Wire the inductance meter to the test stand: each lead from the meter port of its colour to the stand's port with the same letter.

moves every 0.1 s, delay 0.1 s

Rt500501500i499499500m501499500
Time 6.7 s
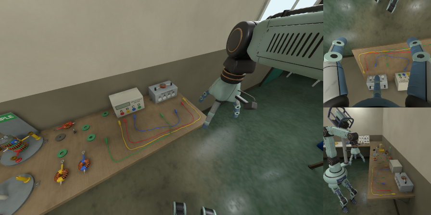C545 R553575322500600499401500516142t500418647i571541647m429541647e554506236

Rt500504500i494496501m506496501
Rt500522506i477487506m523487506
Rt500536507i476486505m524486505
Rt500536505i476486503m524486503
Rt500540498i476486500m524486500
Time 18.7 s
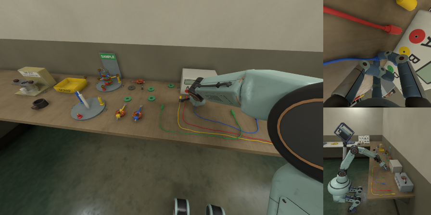C545 R558608376529577557535436568020t500528603i511503643m487506646e550519265

R501502500m515493490
Rt500500498i487499493
Rt500499497m513495492
hold
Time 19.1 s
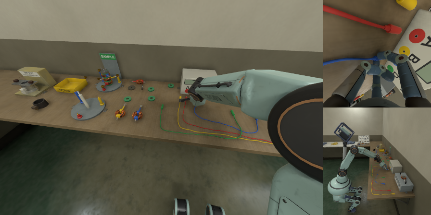C545 R558608376529577557535436568018t500528600i511503643m488504644e550519265

hold
hold
R500492497500497500500
R501482493500494500500
R505476491500489500500
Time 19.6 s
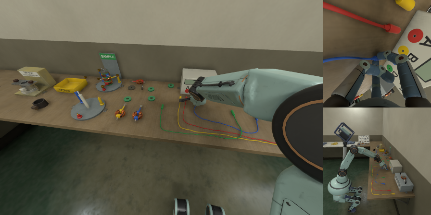C545 R558604375526577559532436569018t500527600i510502642m488502643e551517261

R508478493499485500500
R513484499500483500500
R517491505500485500500
R515499510500490500500
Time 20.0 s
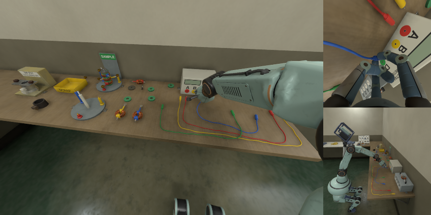C545 R563597374512577563516436575018t500527600i510503642m488501643e554514256

R508505511501495500500
R502505507
R500501502500499499500
R500500500
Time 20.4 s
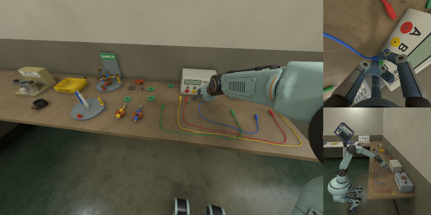C545 R565599377509577564512436576018t500527600i510503642m488501643e555516258

hold
Rt500501503
R500503502500499500500
R500507504
R500509506500498500500t500500499
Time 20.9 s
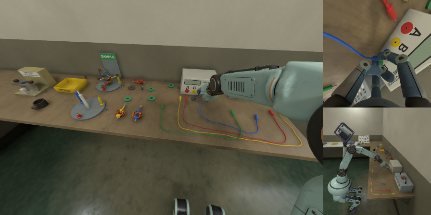C545 R565600378509577563511436576018t500528602i510503642m488501643e555516260

R500507506500498500500
R500505506
R500503506500499500500
R501501506
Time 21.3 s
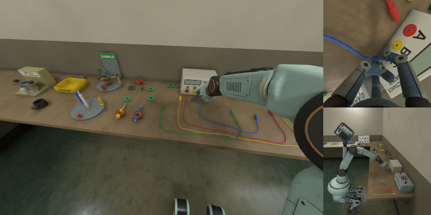C545 R565603381508577563509436576018t500528601i510503642m488501643e555518263

R501500506
R501500507
R501500507
R501499506
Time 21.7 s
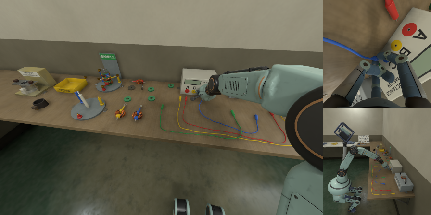C545 R565603383507577563509436576018t500528601i510503642m488501643e556520265

R500499506
hold
hold
R501500502
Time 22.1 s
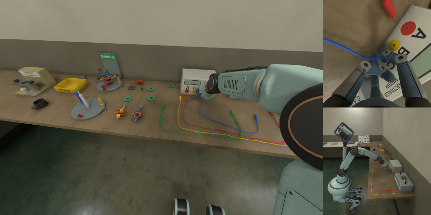C545 R565602385507577563509436576018t500528601i510500641m488497642e556520266

hold
hold
R500501498
R499501493
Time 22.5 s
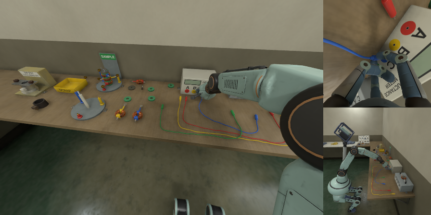C545 R565602385507577563509436576018t500528601i510500641m488498642e556520265

R498501488
R498500485
R499500490
hold
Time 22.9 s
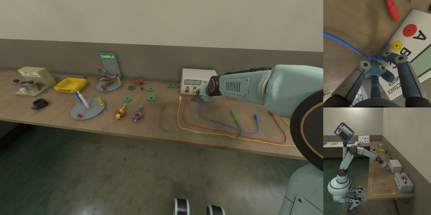C545 R565603380507577564509436576018t500528601i509503642m488499642e555517261

hold
hold
R500500501500497500500
R501500502501494500500
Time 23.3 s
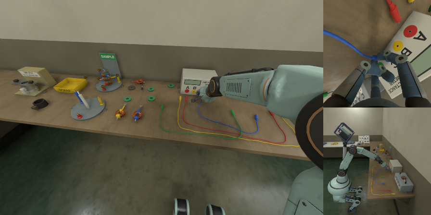C545 R565603379506577564508436576018t500528601i509503642m488499642e556518262

R502500504502493500500
R501499504502493500500
R501499504502495500500
R501500504
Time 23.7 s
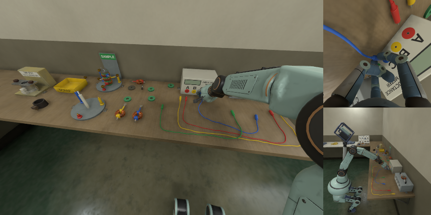C545 R565602381500575566501434575018t500528601i509503642m488499642e557518262

R501500505
R501500506
R501500507
R501500507
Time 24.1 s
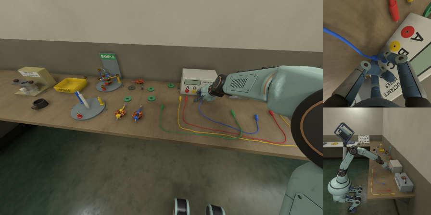C545 R565602384500575566500434575018t500528601i509503642m488499642e557519264

R501500506
R501499506
hold
R500500504
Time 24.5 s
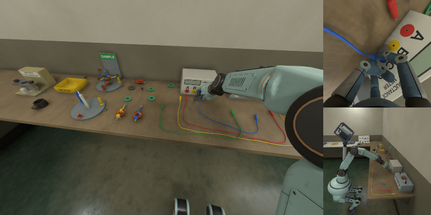C545 R566602386500575566500434575011t500528601i505503640m494498639e557520265

Rt500500501
hold
Rt500500501
Rt500500499
hold
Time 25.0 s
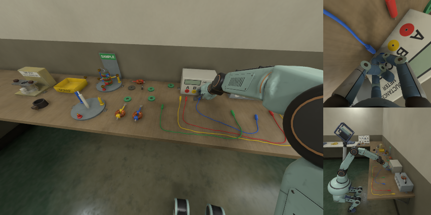C545 R565602386500575566500434575011t500528602i504503640m494498639e557520266

R499500499500502500500
R497498497499507500500
R494497495499511500500t500500501
R493497494499514500500
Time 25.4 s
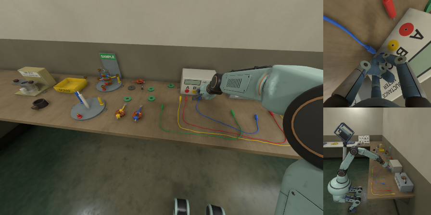C545 R565602385506575565507434575011t500528601i504503640m494498639e556520265

R494497495499517500500
R494496495499518500500t500500501
R495496495499517500500
R495496495499516501500
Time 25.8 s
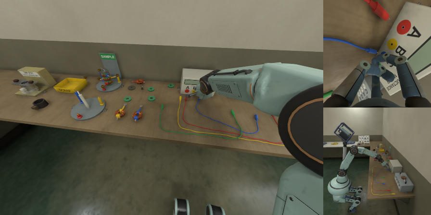C545 R563600382522576561526435572011t500528602i504503640m494498639e552519264

R496497496499513501500t500500499
R497498497t500500498
R499500499500502500500
R500500500
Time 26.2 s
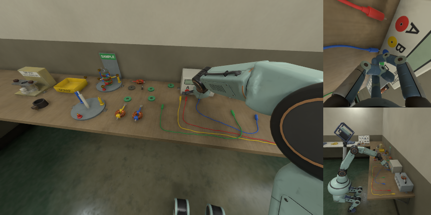C545 R562599381529577557534436568011t500528601i504503640m494498639e551519265

Rt500500501
Ri512506506m491510507
Rt500500502i514507507m488512507
Rt500500501
hold
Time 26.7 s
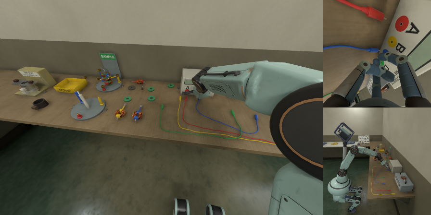C545 R562599381529577557535436568024t500528602i514508645m486507645e551520265

hold
Rt500500499
Rt500500498
Rt500500499
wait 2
R501507500t500500499
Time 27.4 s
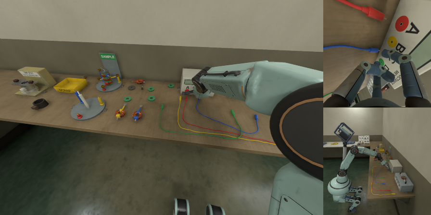C545 R562599381529577557535436568030t500528601i518510647m482510646e551520265

R503514500500499499500t500499500
R502518500t500500501
R501517500
R501513500
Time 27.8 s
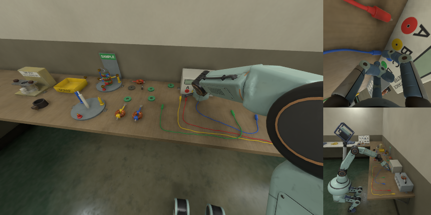C545 R562605381529576558533435569030t500528601i518510647m482510646e551521267

R500509500t500500501
R500504500
hold
hold
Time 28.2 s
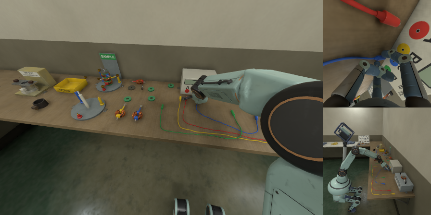C545 R562608381529576558533435569030t500528603i518510647m482510646e551522268

Ri490494497m510495498
Ri487492493m513493493
Ri487492493m513493493
Ri487493492m513493492
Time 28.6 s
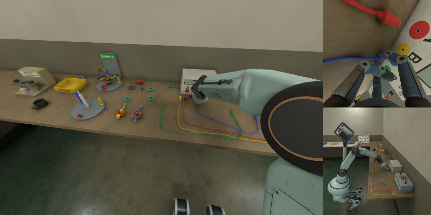C545 R562608381529576558533435569020t500528603i512504644m489505643e551522268

Ri486496492m513494492
Ri486497492m514496492
Rt500500498
Rt500499497
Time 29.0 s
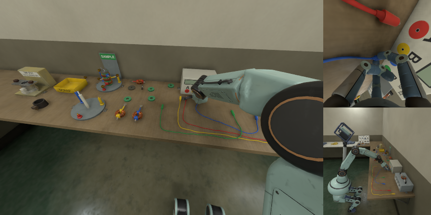C545 R562608381529576558533435569018t500527600i511503643m489503643e551522268

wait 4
Rt500501501i504503499m497503499
Ri506504499m494504499
Rt500501502
Ri506503499m494503499
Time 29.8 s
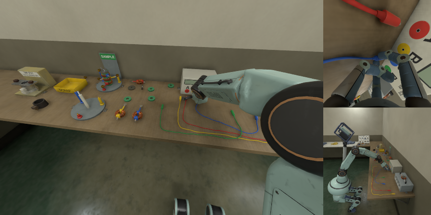C545 R562608381529576558533435569023t500528601i515506642m486506642e551522268

Rt500500498i506505502m494505502
Ri503504504m497503504
Rt500499498i498501503m501501503
Ri498500502m502500502
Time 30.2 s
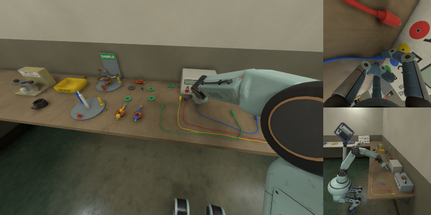C545 R562608381529576558533435569033t500528599i520510644m480510644e551522268

Ri499500502m502500502
Rt500500501i500501502
hold
Rt500501502
R499500500500501500500t500501502
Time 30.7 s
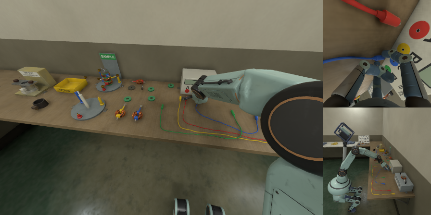C545 R562608381529576558533435569031t500528600i519511647m482510647e551522268

R498499498500504501500
R496499496500506501500t500500501
R497500497500504501500
R499501499
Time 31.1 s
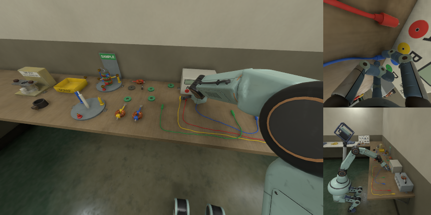C545 R561608380531577556538436566031t500528602i518511647m482510647e550522268

R500502500
R500501500
hold
hold
Ri491495498m510494497
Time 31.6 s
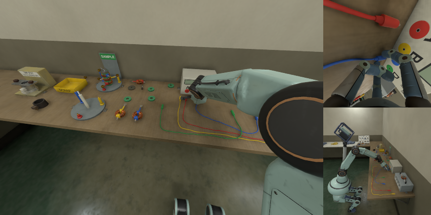C545 R561608380531577556538436566031t500528602i518511647m482510647e550522268

Ri487492493m513493493
Ri487492493m513493493
Ri487493492m509495498
Ri486495492m513494492
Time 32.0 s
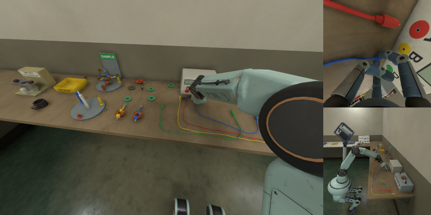C545 R561608380531577556538436566019t500528602i512504644m489504644e550522268

Ri486497492
hold
hold
Rt500500498m513497493
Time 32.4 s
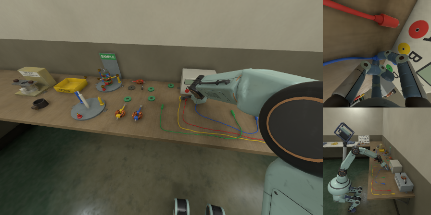C545 R561608380531577556538436566018t500528600i512503643m489503643e550522268

Rt500499497
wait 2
R500494496500498500500
R500487491500496500500
R500483489500491500500
R501484489500487500500
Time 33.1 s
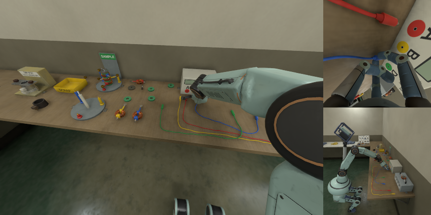C545 R561604378529577557535436568017t500527599i511503643m489502643e551518263

R503484491500485500500
R504485492500485499500
R507490497500486499500
R510495504500488500500
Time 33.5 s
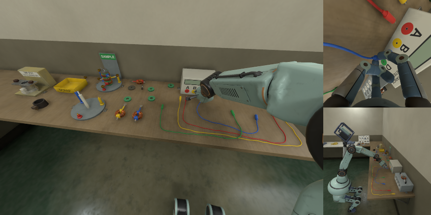C545 R562598374516576562519436574017t500527599i511503643m489501643e554514256

R509501509500492500500
R505504510500496500500
R501504506
hold
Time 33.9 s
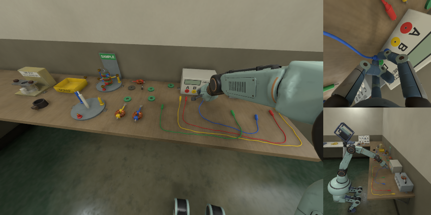C545 R565599377509577563512436576017t500527599i511503643m489501643e555516258

R500500500
hold
R500500501500499500500t500501503
R500503502501498500500
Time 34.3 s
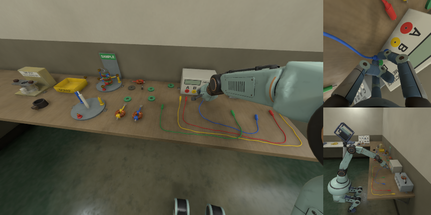C545 R565599378509577564511436576017t500527600i511503643m489501643e555516259

R501507504501497500500t500501500
R501508505501497499500
R501506506501497499500t500500499
R500505505501498500500
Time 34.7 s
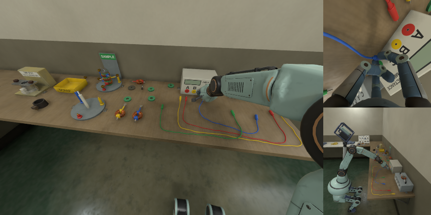C545 R565601380507576565507435575018t500528600i511503643m489501643e556517261

R500503505
R500501505
R501500506
R501500507
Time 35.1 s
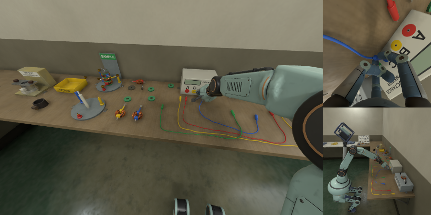C545 R565602382506575565507434575018t500528601i511503643m489501643e556518263

R501500507
R501500506
R501499505
hold
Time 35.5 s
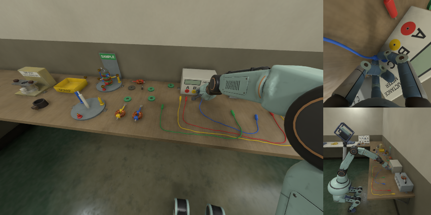C545 R566602385506575565507434575018t500528601i511502642m489500642e556520265

R500500502
hold
hold
Rt500500501i487497496m513499496
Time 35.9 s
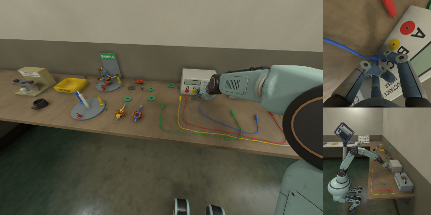C545 R565602385506575565507434575018t500528601i511502642m489500642e556520265

Rt500500502i481494487m520495487
hold
hold
hold
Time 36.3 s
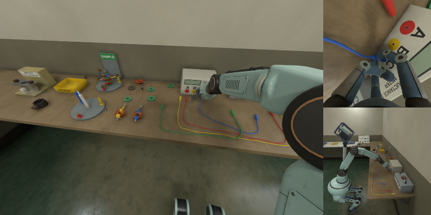C545 R566602385506575566507434575018t500528603i512500642m490498642e556520265

Rt500500499i481497488m519498488
Rt500500498
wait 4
R501500501
R501499504
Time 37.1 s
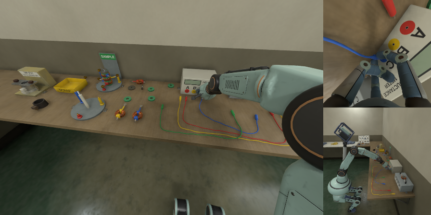C545 R566602385506575566507434575018t500528601i512500642m490498642e556520265

R501499505
R501499506
R501500507
R501500507
